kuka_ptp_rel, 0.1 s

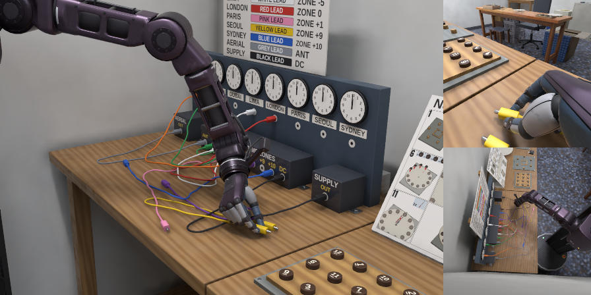R joints 2 86 -87 63 90 -53 -155, -45 -667 19, -25 -58 -78, -92 40 0, 1, tips 13 30 104, 13 50 105, 5 37 54, -8 33 49, -18 33 44. Torso joints 722. Base. Camera -1001 -714 492, 94 12 -31, 12 -99 0

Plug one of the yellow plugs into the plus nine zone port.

PTP_REL {A1 0.83, A2 2.93, A3 1.00, A4 4.88, A5 -5.09, A6 -0.21, A7 2.20}
GRIP(0.0)
SET_thumb({thumb_x 0.3, thumb_y -1.7, thumb_z 0.5})
SET_index({index_x -0.1, index_y 1.7, index_z 0.6})
SET_middle({middle_x 0.0, middle_y 1.1, middle_z -1.0})
